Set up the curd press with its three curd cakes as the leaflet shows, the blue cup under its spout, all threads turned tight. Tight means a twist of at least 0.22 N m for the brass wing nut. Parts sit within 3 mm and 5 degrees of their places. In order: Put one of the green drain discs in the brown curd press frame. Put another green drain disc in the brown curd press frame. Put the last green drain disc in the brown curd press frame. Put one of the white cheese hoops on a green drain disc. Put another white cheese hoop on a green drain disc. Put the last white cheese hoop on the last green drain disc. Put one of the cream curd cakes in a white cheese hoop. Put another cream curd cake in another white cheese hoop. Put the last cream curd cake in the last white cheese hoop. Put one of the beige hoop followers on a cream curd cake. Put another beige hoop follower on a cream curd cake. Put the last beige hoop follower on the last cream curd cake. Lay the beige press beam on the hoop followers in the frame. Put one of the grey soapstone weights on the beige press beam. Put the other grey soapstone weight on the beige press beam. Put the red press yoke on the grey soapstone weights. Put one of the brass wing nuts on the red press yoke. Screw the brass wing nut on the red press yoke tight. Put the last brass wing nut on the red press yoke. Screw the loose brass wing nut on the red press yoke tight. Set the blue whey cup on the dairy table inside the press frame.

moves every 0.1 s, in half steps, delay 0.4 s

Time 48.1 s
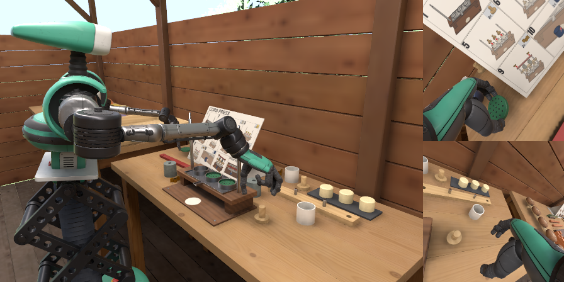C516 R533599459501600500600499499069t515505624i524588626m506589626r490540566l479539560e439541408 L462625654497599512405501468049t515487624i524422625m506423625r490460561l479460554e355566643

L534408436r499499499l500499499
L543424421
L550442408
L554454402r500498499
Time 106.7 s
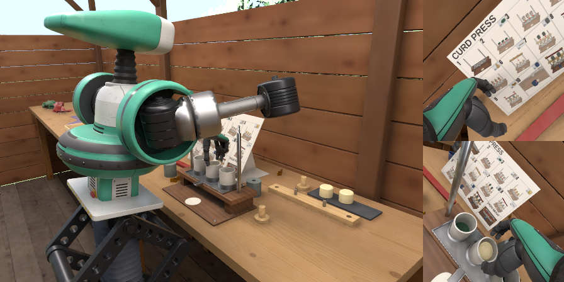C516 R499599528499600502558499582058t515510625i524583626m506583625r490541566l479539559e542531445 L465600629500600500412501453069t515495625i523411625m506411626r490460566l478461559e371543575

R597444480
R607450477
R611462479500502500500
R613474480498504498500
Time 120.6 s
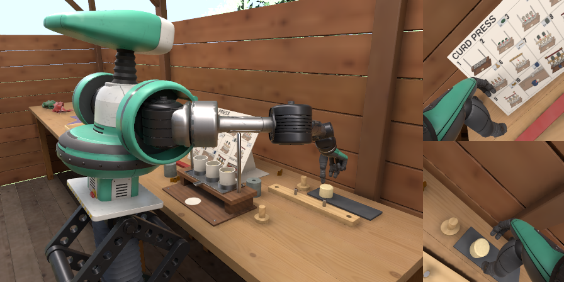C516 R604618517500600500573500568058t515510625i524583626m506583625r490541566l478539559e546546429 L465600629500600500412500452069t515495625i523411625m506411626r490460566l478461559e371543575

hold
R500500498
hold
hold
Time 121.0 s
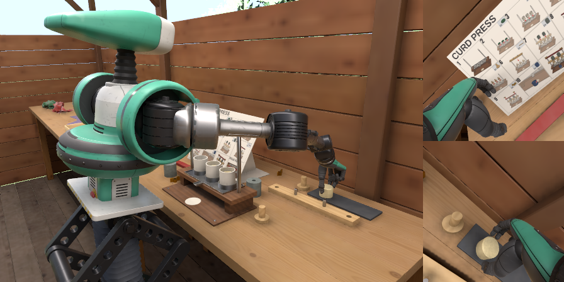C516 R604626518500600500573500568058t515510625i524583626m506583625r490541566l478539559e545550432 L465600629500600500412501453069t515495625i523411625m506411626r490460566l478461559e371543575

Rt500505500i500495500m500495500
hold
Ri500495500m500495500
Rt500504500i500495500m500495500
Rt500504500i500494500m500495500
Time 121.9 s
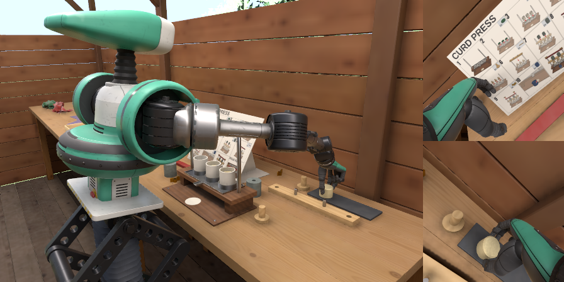C516 R604627518500600500574500568046t515516625i524577626m506576625r490541566l478539559e545550432 L465600629500600500412500452069t515495625i523411625m506411626r490460566l478461559e371543575

Rr500500497l501501498
R498488500t500506499m500498499
R492468503t500504500i499497500r500500498l500500498
R474448506r499500498
R445438512l500500499
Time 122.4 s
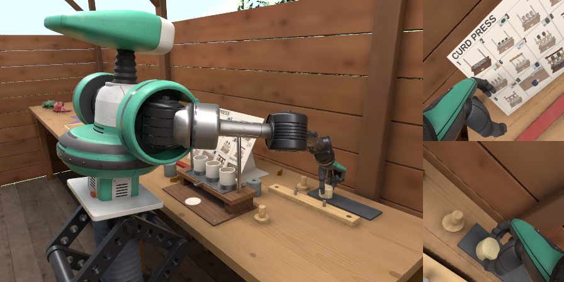C516 R604627518500600500574500568043t515516624i524574626m506574626r490541565l479539559e545550432 L465600629500600500412500453069t515495625i523411625m506411626r490460566l478461559e371543575

R421440517500498500500
R403450522500494502500
R397460523500490502500
R393466523500488502500e501474492
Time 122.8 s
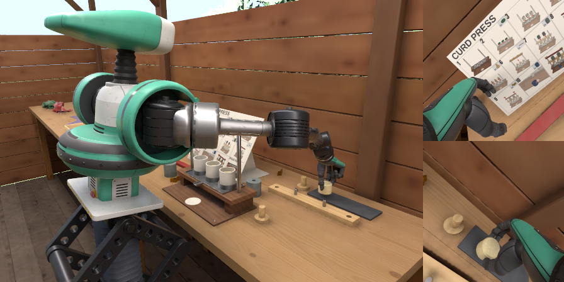C516 R601620518500600500574499568042t515517625i524574626m506573625r490541562l479539556e546545428 L465600629500600500412500453069t515495625i523411625m506411626r490460566l478461559e371543575

R393468523498488500500e500474498
R393470523498488500500e498476504
R393468525500486502500
R394466527500484502500
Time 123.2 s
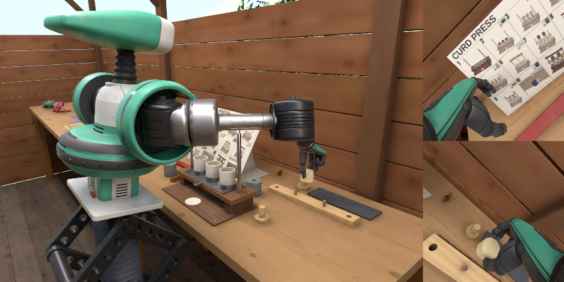C516 R582610523501600501570499571041t515517625i523573626m506573625r490541562l479540556e546539424 L465600629501600500412500453069t515495625i523411625m506411626r490460566l478461559e371543575

R396466527500484502500t500505499i500497499m500498500
R398464529498484500500
R398466527498484500500
R396464529500484500500
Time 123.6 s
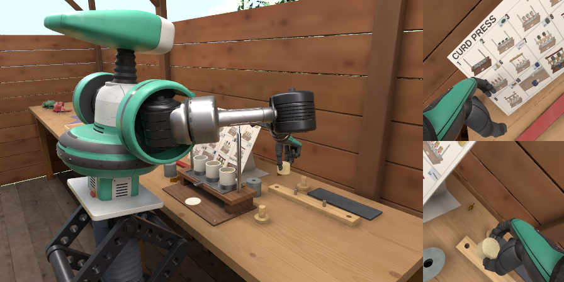C516 R561604528501600501564499577041t515517625i523573626m506573625r490541562l479540556e546535425 L465600629501600500412501453069t515495625i523411625m506411626r490460566l478461559e371543575

R396468527500484502500
R393470525500486502500
R393474523500486500500e487476547
R391476521500486500500
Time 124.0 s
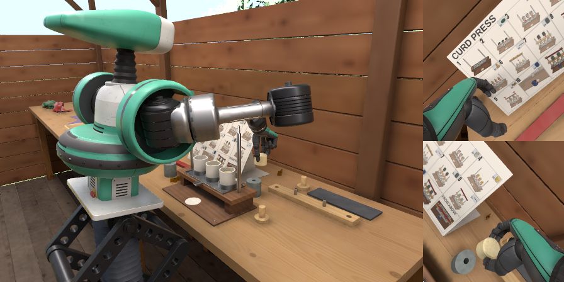C516 R540597534501600501555499584040t515518624i524573625m506572625r490541562l479540556e545532431 L465600629500600500412500453069t515495625i523411625m506411626r490460566l478461559e371543575

R391480519498488500500
R391484519500490502500
R393490517500492502500
R401494515
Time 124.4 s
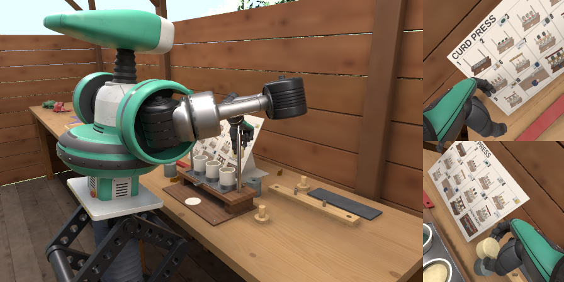C516 R518591539501600501546498589039t515518624i524573625m506572625r490541562l479540556e543528441 L465600629500600500412500452069t515495625i523411625m506411626r490460566l478461559e371543575

R419502511500498500500
R444512508
R470514504
R490508501
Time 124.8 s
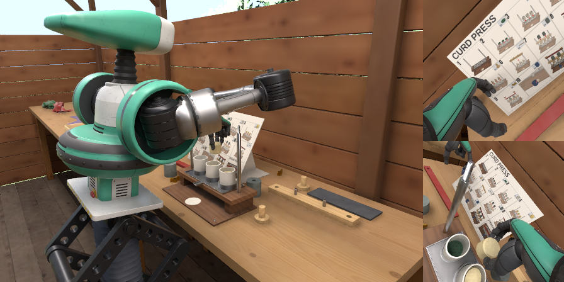C516 R496588543500600501540499592039t515518624i524573625m506572625r490541562l479540556e537526454 L465600629500600500412500452069t515495625i523411625m506411626r490460566l478461559e371543575

hold
hold
hold
R500508502500500498500
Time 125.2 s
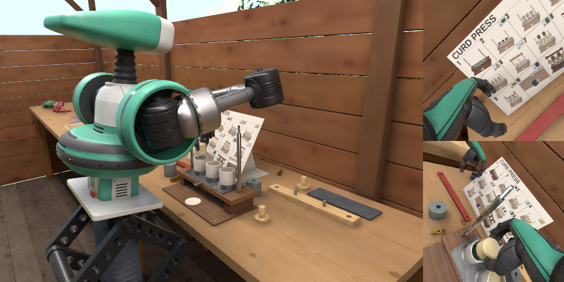C516 R486590544500600501540499592039t515518624i524573625m506572625r490541562l479540556e534527459 L465600629500600500412500453069t515495625i523411625m506411626r490460566l478461559e371543575

R500518504500500496500
R500520504500500496500
R500516502
R500512500
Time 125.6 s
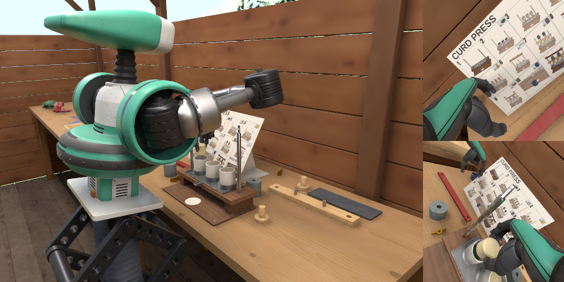C516 R486591544500600501540499592039t515518624i524573625m506572625r490541562l479540556e534527459 L465600629501600500412501453069t515495625i523411625m506411626r490460566l478461559e371543575

R500512498
R500514498
R498518498
R500516500
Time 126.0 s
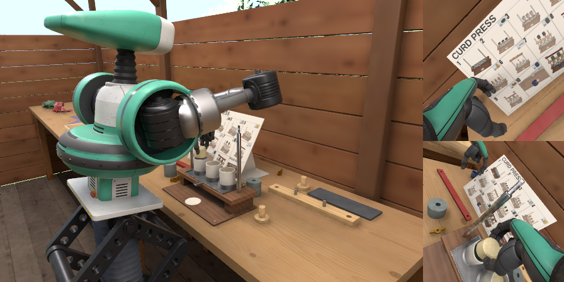C516 R486594545502600501540498592039t515518624i524573625m506572625r490541562l479540556e534528461 L465600629500600500412500453069t515495625i523411625m506411626r490460566l478461559e371543575

R500512500
R500506500
R500504500
hold
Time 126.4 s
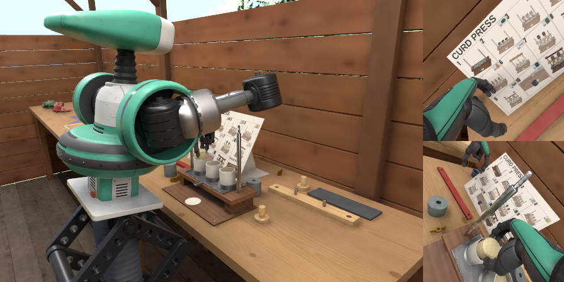C516 R486598545502600501540498592039t515518624i524573625m506572625r490541562l479540556e534530461 L465600629500600500412501453069t515495625i523411625m506411626r490460566l478461559e371543575

hold
hold
Rt500502500i500499500
Rt500499500i500499500m500499500
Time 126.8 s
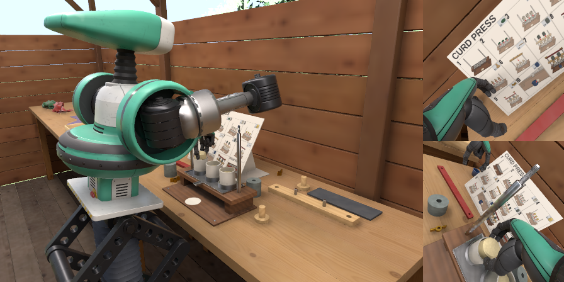C516 R486599545502600501540498592039t515518624i524573625m506572625r490541562l479540556e534531462 L465600629500600500412501453069t515495625i523411625m506411626r490460566l478461559e371543575

Ri500501500m500501500
Rt500498500i500502500m500502500
Rt500498500i500503500m500503500
Rt500496500i500505500m500506500r500500501l500500501
Rt500493500i500508500m500510500r500500502l500500502
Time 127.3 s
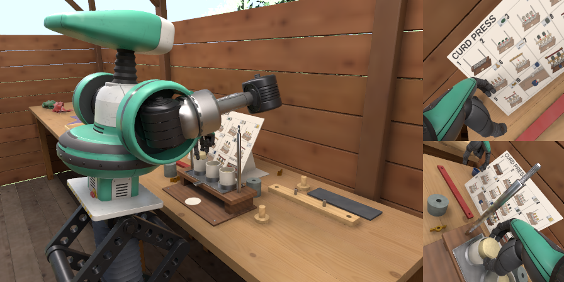C516 R486599545502600501540498592040t515517624i524573625m506572625r490541562l479540556e534531462 L465600629500600500412501453069t515495625i523411625m506411626r490460566l478461559e371543575

Rt500495500i500507500m500508500
Rr500500502l500500502
Rr500500502
hold
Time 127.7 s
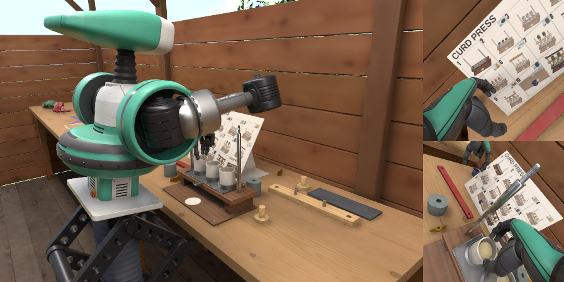C516 R486599545502600501540498592051t514513624i524579625m506579625r490540563l478540557e534530462 L465600629501600500412501453069t515495625i523411625m506411626r490460566l478461559e371543575

hold
Rr500500501l501499501
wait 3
R506490500
R520476499
R548472499
R582480499
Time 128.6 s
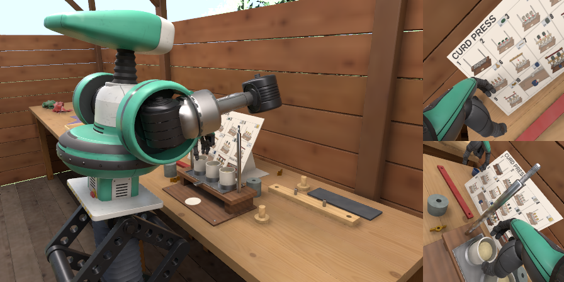C516 R486599545502600501540498592058t514510624i524583625m506583625r490540566l479539560e534530462 L465600629501600500412501453069t515495625i523411625m506411626r490460566l478461559e371543575

R608494497500504500500
R620502496500510500500
R620510496500514502500
R620512494500518502500
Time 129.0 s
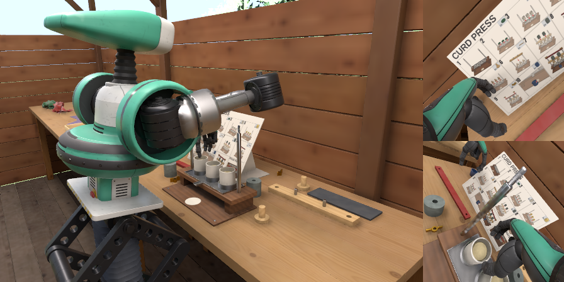C516 R492595545502600501540498592058t514510624i524583625m506583625r490540566l479539560e537528456 L465600629501600500412501453069t515495625i523411625m506411626r490460566l478461559e371543575

R618514492500522500500
R618514490500524500500
R617518488500522500500
R617520484502516500500
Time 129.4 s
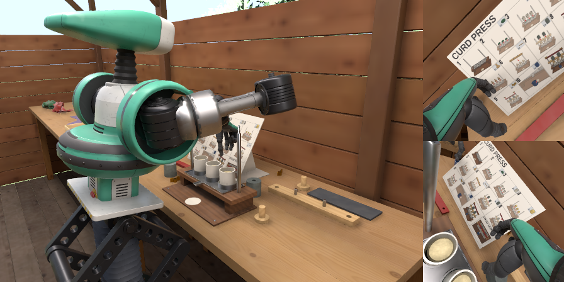C516 R516596544502600501546499589058t514510624i524583625m506583625r490540566l479539560e542530445 L465600629501600500412501453069t515495625i523411625m506411626r490460566l478461559e371543575

R617520482502512500500
R619518482502508500500
R617516482500506500500
R617514482500506500500
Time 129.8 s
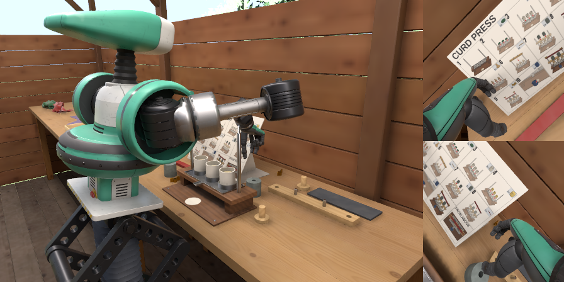C516 R540600542501600500559499581058t514510624i524583625m506583625r490540566l479539560e544533439 L465600629501600500412501452069t515495625i523411625m506411626r490460566l478461559e371543575

R615512484502506500500
R613514484502506500500
R595516486
R569524489
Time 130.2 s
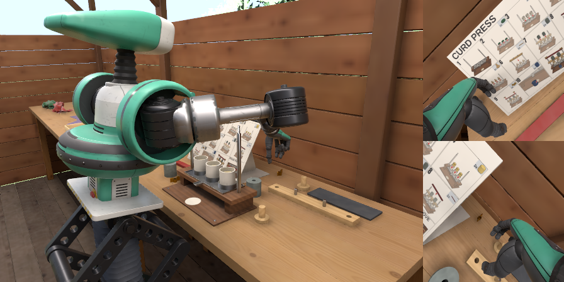C516 R561603539500600500563500578058t514510624i524583625m506583625r490540566l479539560e545536435 L465600629501600500412501453069t515495625i523411625m506411626r490460566l478461559e371543575

R540522495
hold
hold
hold
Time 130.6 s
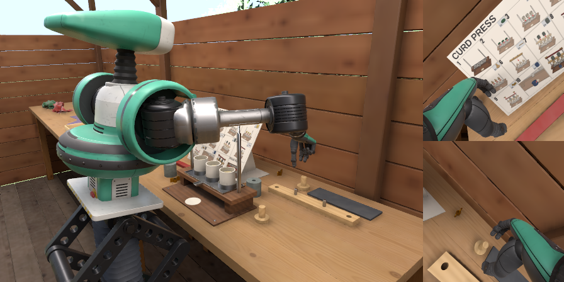C516 R585607535499600501566500575058t514510624i524583625m506583625r490540566l479539560e545541437 L465600629500600500412501452069t515495625i523411625m506411626r490460566l478461559e371543575

R500500500500502500500
hold
R500500500
R500502502t501503500i500497500m500497500
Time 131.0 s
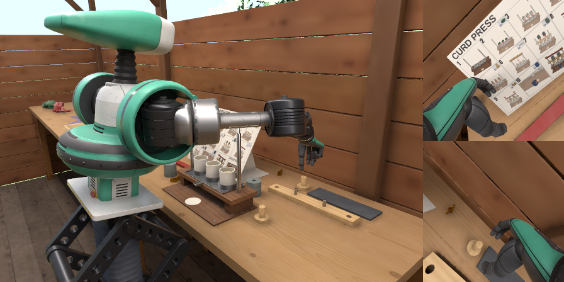C516 R589609535500600501566500575058t514510624i524583625m506583625r490540566l479539560e544542437 L465600629500600500412501453069t515495625i523411625m506411626r490460566l478461559e371543575

R501522514t501509500i500491500m500492500
R500544526t500502500i500499500m500499500
R500562524t500504500i500499500m500499500r500500498l500501498
R501564514t500501500i500498500m500497500r501500500l500501500
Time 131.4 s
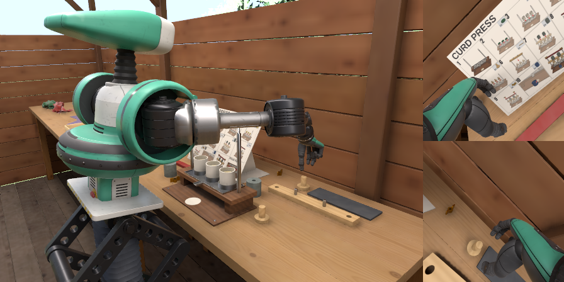C516 R589609535500600501566500575057t515511624i524583625m506583625r490540566l479539560e544542438 L465600629500600500412500453069t515495625i523411625m506411626r490460566l478461559e371543575

R500556504t500504500i500495500m500495500
R500540500t500504500i500495500m500495500r500500501l500500501
R500522500t500504500i500496500m500496500
Rt500501500i500499500m500499500
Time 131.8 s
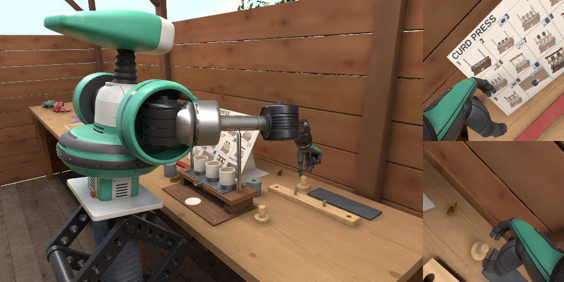C516 R589619539499600500566500575049t515515624i524579625m506580625r490540565l478539559e543546443 L465600629500600500412500453069t515495625i523411625m506411626r490460566l478461559e371543575

Rt500503500i500498500m500498500r500500498l501500499
Rt500501500i500499500r499500500l501499500
Rt500502500i500498500r500500499
Ri500498500m500498500r500500501
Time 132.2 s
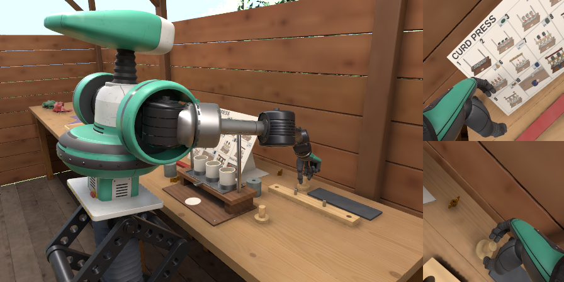C516 R589626539499600501566500575039t515520624i524573625m506573625r490540566l478540560e541551446 L465600629500600500412501453069t515495625i523411625m506411626r490460566l478461559e371543575

Rt500504500i500495500m500495500
Rt500505500i500495500m500495500
Ri500495500m500495500
Rt500504500i500495500m500495500
Rt500504500i500495500m500495500
Rt499504500i500495500m500495500
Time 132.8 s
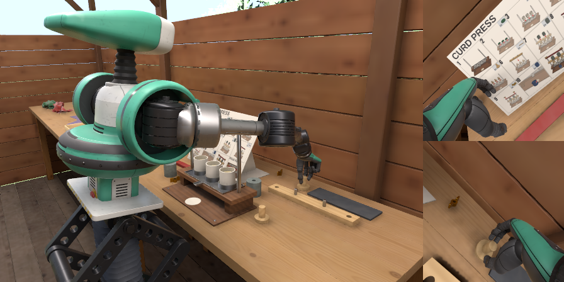C516 R589626539499600501566500575031t515523624i524569625m506569625r490540566l479539560e541551446 L465600629500600500412501452069t515495625i523411625m506411626r490460566l478461559e371543575

Rt499505500i500495500m500495500
Rt499500500i500499500m500495500
Rt500499500m500497500
Rt501508498i499495498m500497498r500500499l500501499
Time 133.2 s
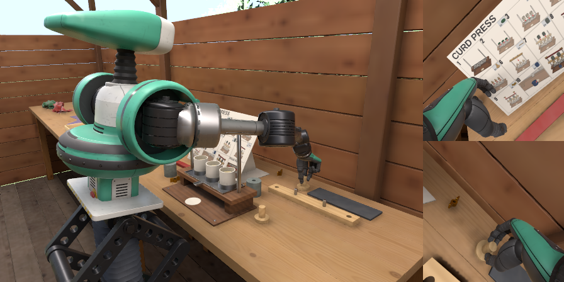C516 R589626539499600501566500575019t516528624i524563626m506563625r490540566l479539560e541551446 L465600629500600500412501453069t515495625i523411625m506411626r490460566l478461559e371543575

Rt502515496i499493498m500496497r500500497l500500497
R498488498t501514497l501500497
R492466499t501513496i499493498r500500497l501500497
R474442494m499495498r500500497l501501497e514454473
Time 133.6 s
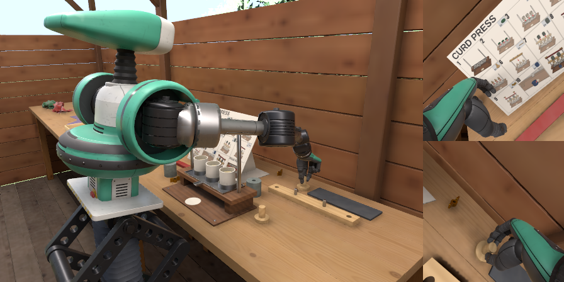C516 R589626539499600501566500575018t515528625i524561626m506559626r490540566l479539560e541551446 L465600629500600500412501453069t515495625i523411625m506411626r490460566l478461559e371543575

R443428490
R417430485500498500500t502513497i498492498r500500497l500500498
R401438485500494500500t502514496i498491497m500494498l500500498
R395446483500490500500t502516495i498490496m500494497r500501497l500500498
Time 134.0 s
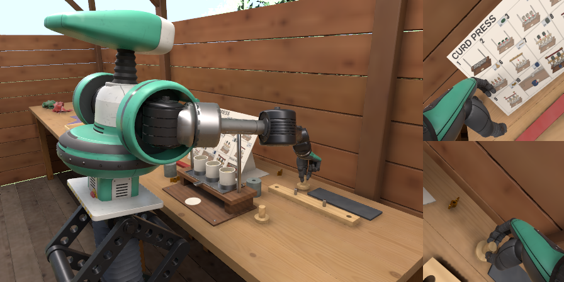C516 R588622539500600501566500575014t515531624i524561626m507559625r490540562l479539556e543547443 L465600629500600500412500453069t515495625i523411625m506411626r490460566l478461559e371543575

R393452481498488502500t502517495i498489496l500501498
R391454483498486502500m500494497
R389452485498484502500r500501499l500501499
R389450487498482502500
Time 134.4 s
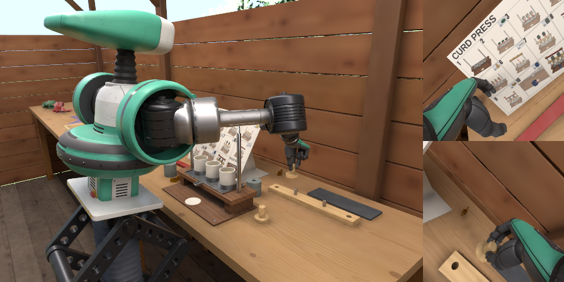C516 R571609536501600502564498576014t515531624i524561626m506558625r490540559l479540553e545537433 L465600629501600500412501453069t515495625i523411625m506411626r490460566l478461559e371543575

R391450489498482502500
R391452489500484502500r499501499l500501499
R389454489500484502500
R387460489498484502500e493468514
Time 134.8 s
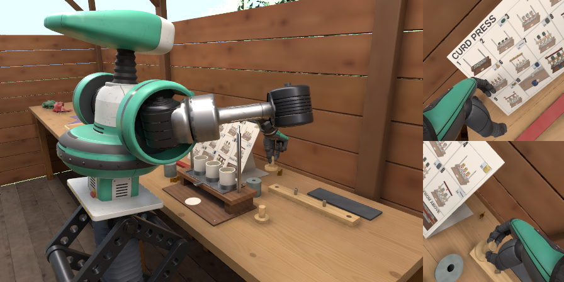C516 R550599533501600502557498582014t515531624i525560625m506558625r490541557l478541552e545532428 L465600629500600500412500453069t515495625i523411625m506411626r490460566l478461559e371543575

R385466488498484502500
R387476487498488500500
R391486485500492500500
R409500488
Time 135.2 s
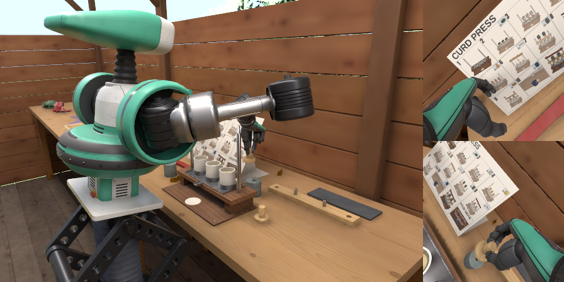C516 R530591531501600502548498588014t515531624i525560625m506558625r490542556l478542551e545528428 L465600629500600500412500453069t515495625i523411625m506411626r490460566l478461559e371543575

R437512490500498502500
R466516494
R488510497
hold
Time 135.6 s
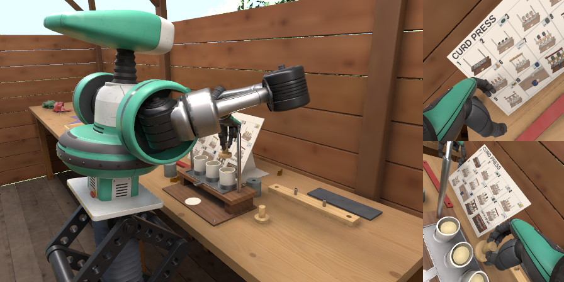C516 R505586528501600502540498592014t515531624i525560625m506558625r490542556l478542551e543523435 L465600629500600500412500453069t515495625i523411625m506411626r490460566l478461559e371543575

R500500500
hold
R500502500
R502510500502500502500
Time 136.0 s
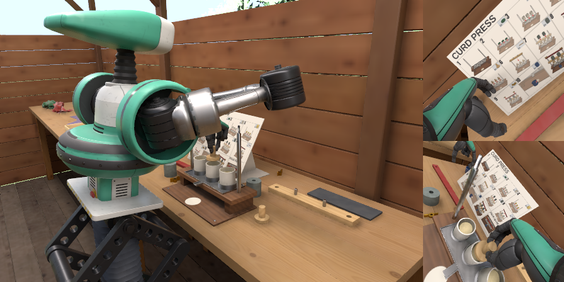C516 R499588527500600502540499592014t515531624i525560625m506558625r490542556l478542551e543524438 L465600629500600500412500453069t515495625i523411625m506411626r490460566l478461559e371543575

R502518500506500502500
R502518498
R500514498
R500512500
R498512500
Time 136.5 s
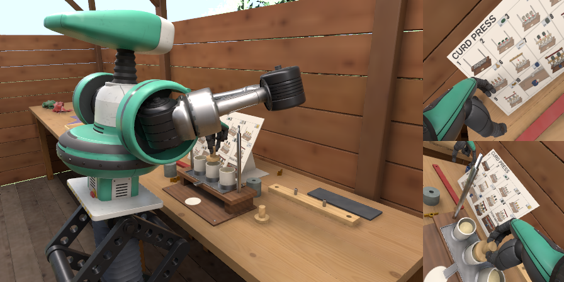C516 R499590528499600502540498592014t515531624i525560625m506558625r490542556l478542551e543525437 L465600629501600500412501453069t515495625i523411625m506411626r490460566l478461559e371543575

R498512502
R496514502
R498512502t503517494i497489496m500495498r500501500
R498510500
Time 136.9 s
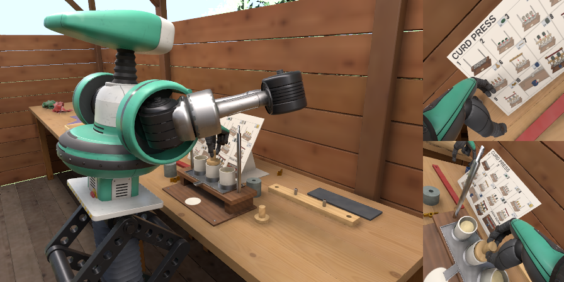C516 R499593528499600504540497592014t515531624i525560625m506558625r490542556l478542551e543527438 L465600629500600500412501452069t515495625i523411625m506411626r490460566l478461559e371543575

hold
hold
R500500500
hold
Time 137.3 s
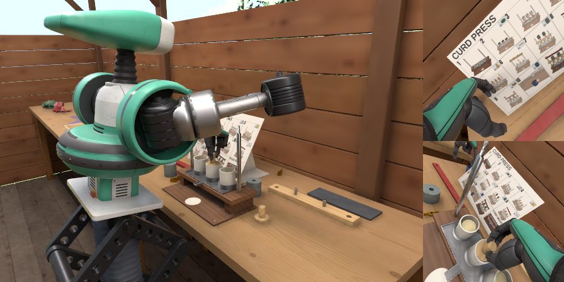C516 R499595528499600504540497592014t515531624i524560625m506558625r490542556l478542551e543528439 L465600629500600500412500452069t515495625i523411625m506411626r490460566l478461559e371543575

hold
Rt501508498i499494498m500497499 L483504519
Rt499500500i500499500m500499500 L465508540502502502500
Rt500499500i500501500m500501500 L444514564504502502500
R500498500t500499500i500502500m500502500 L435518572506504504500
Rt500499500i500502500m500503500 L429520577508506505500
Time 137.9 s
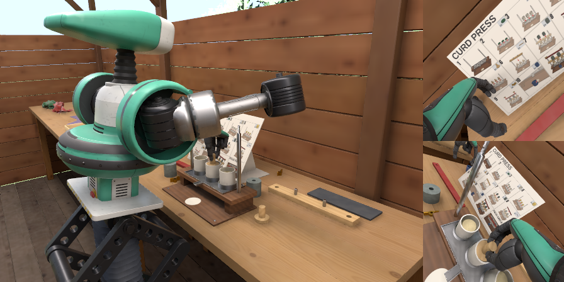C516 R498596528499600504540496592014t515531624i524561625m506558625r490543556l478542551e543529439 L465600629501600500412501453069t515495625i523411625m506411626r490460566l478461559e371543575

R502494500t500498500i500503500m500503500 L429518575510508505500
R506476498t500494500i500507500m500509500r500499502l500499503 L427516575512508505500
R516454495r500498506 L425516575512508505500
R543440485500504500500t500497500r500499505l501498506 L425518573512508505500
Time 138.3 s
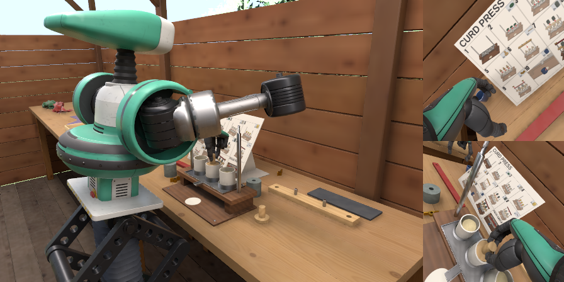C516 R499596528499600504540497592018t515529624i524563626m506560625r490543556l478542551e543529439 L454603642499600503411500455069t515495625i523411625m506411626r490460566l478461559e371543575

R573440477500508500500l500499503 L429518573510506505500
R592448472500512502500r500500502l500500503 L436514566508504505500
R600458467500516500500r500500502l500500502e501486422 L449512553506504504500
R602464461498520500500r500500502 L470508532
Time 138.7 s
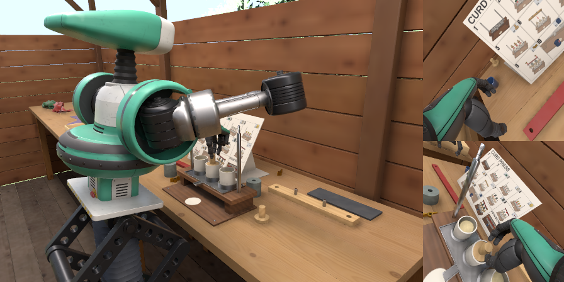C516 R501590527499600504540496592031t515523624i524569626m506569625r490541560l478541554e544525434 L439607658496599511408501460069t515495625i523411625m506411626r490460566l478461559e374547576

R599468453498522500500r500500502
R597470445498522500500l501500501
R592470440498522498500
R586470432498524498500r500499501
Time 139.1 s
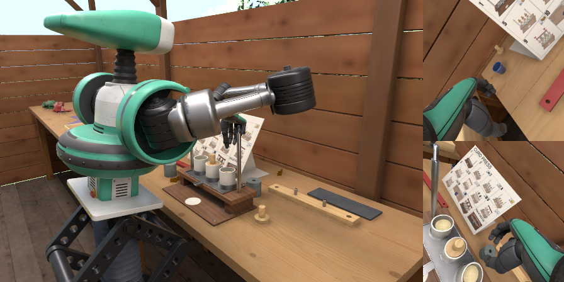C516 R519580521499600505548496587032t515523624i524570626m506570625r490541563l478540558e544522418 L427610670494599516407501463069t515495625i523411625m506412626r490460566l478461559e381554578

R581472426498528500500l500499501
R579472423498530500500r500499501e477504431
R577472421498530500500
R575474421498530498500
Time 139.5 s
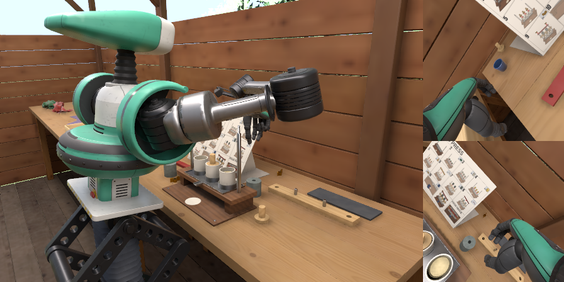C516 R537574511500600504560497580032t515523624i524570626m506570625r490541565l479540559e543524406 L427610671494599516407500463069t515495625i523411625m506411626r490460566l478461559e381554578

R577476421498532498500
R579476421496530500500
R579476421496528500500
R579476423498524500500
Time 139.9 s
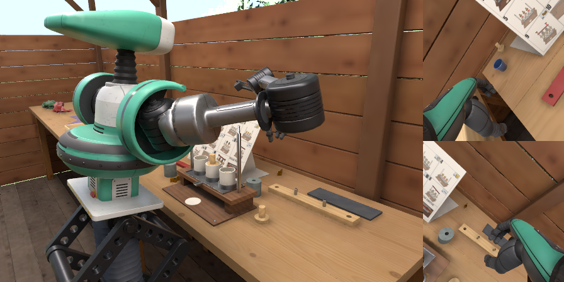C516 R555568493500600503576498564032t515523624i524570626m506570625r490540566l478539560e537526389 L427610671494598516407500463069t515495625i523411625m506411626r490460566l478461559e381554578

R579478425498520500500
R575482429498512500500
R566486437
R549490455500502498500
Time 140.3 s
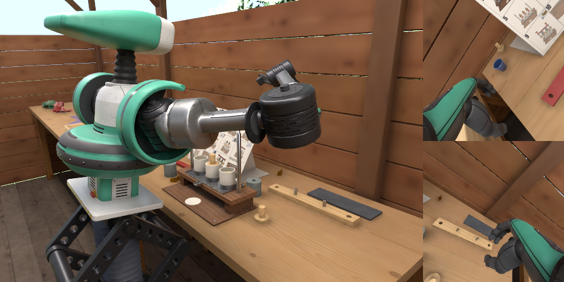C516 R568564479501600501587499549032t515523624i524570626m506570625r490540566l478539560e533529382 L427610671494598516407500463069t515495625i523411625m506411626r490460566l478461559e381554578

R532494470
R515498485
R506498496
hold
